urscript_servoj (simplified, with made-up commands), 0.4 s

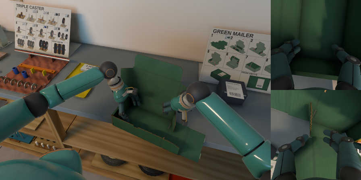R joints 61 68 -41 107 73 -73 -58, 541 -234 956, 40 23 -88, -32 94 10, 40, tips 0 -29 146, 12 28 147, -12 28 147. L joints 73 21 -41 71 71 -86 44, 533 -52 899, -1 -43 -90, -99 14 -5, 88, tips 0 53 146, 12 -52 147, -12 -52 146. Torso joints 472. Base. Camera 3 -207 1551, 71 19 -68, 28 -96 2
right: servoj([1.0608, 1.1798, -0.7173, 1.8732, 1.2744, -1.2677, -1.0053])
right: rq_move(174)
right: set_thumb([0.000, -0.029, 0.146])
right: set_index([0.012, 0.028, 0.147])
right: set_middle([-0.012, 0.028, 0.147])
left: servoj([1.2768, 0.3596, -0.7202, 1.2478, 1.2476, -1.4954, 0.7670])
left: rq_move(77)
left: set_thumb([0.000, 0.053, 0.146])
left: set_index([0.012, -0.052, 0.147])
left: set_middle([-0.012, -0.052, 0.146])
set_torso([0.472])
set_base([0.000, 0.000, 0.0000])

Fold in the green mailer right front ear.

right: servoj([1.0185, 1.1137, -0.7554, 1.8087, 1.2109, -1.2197, -0.9823])
right: rq_move(172)
right: set_thumb([0.000, -0.030, 0.146])
left: servoj([1.2332, 0.3400, -0.7349, 1.2083, 1.2227, -1.4393, 0.7273])
left: set_index([0.012, -0.052, 0.146])
left: set_middle([-0.012, -0.052, 0.147])
